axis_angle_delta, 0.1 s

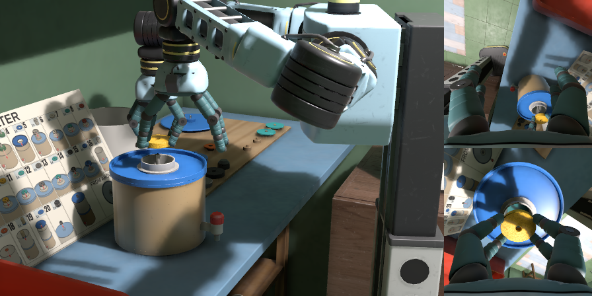R 415 39 220, 0 0 -100, -97 -26 0, 41, tips 20 -28 130, 19 29 131, -19 27 131, -19 -26 131. L 329 285 296, 0 0 -100, 100 -5 0, 112, tips 18 66 131, 19 -66 131, -19 -66 131, -19 66 131. Base. Camera 182 1366 640, 7 -95 -31, -100 -8 1

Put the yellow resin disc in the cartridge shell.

right position: 0.0 0.3 -2.0; rotation: 0.96 0.27 -0.04 0.1; gripper: 2.6; thumb: -0.1 0.7 -0.2; index: 0.0 -1.2 -0.3; middle: 0.0 -1.2 -0.3; ring: 0.0 1.2 -0.3
left rotation: 1.00 0.08 0.03 0.1; index: 0.0 0.0 0.0; middle: 0.0 0.0 0.0; ring: 0.0 0.0 0.0
base: 0.0 0.0 0.0
